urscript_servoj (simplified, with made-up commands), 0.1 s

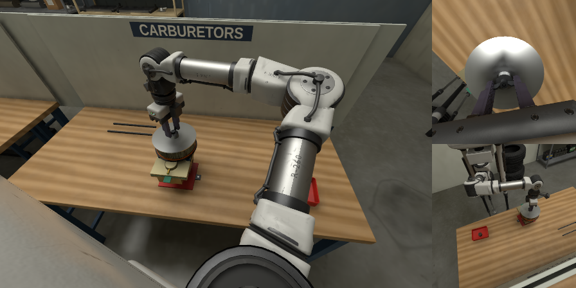R joints 5 110 -89 100 -70 87 9, 585 366 222, 0 1 -100, 100 -7 0, 35. Torso joints 644. Base. Head 26 47. Camera 242 34 635, 61 30 -73, 44 -90 0
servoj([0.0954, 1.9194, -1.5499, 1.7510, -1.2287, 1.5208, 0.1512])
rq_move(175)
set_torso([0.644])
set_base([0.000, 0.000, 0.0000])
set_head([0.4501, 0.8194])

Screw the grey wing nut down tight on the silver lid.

servoj([0.0945, 1.9095, -1.5424, 1.7481, -1.2307, 1.5271, 0.6148])
rq_move(255)
set_base([0.000, 0.000, 0.0001])
set_head([0.4526, 0.8191])
